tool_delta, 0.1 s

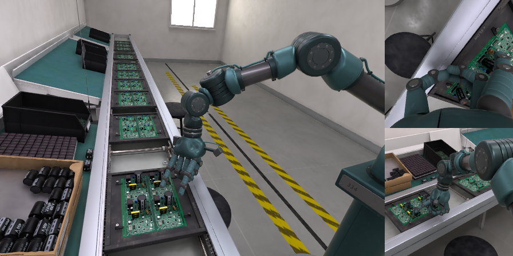R 31 484 590, 1 97 -23, -57 -18 -80, 0, tips 0 -9 128, 35 91 138, 12 4 130, -12 6 130, -35 92 138. Camera 562, 4 45 89, 100 -9 0

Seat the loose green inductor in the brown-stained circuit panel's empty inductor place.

R496507501497496499500t500501499m500500500r500498499l500503497
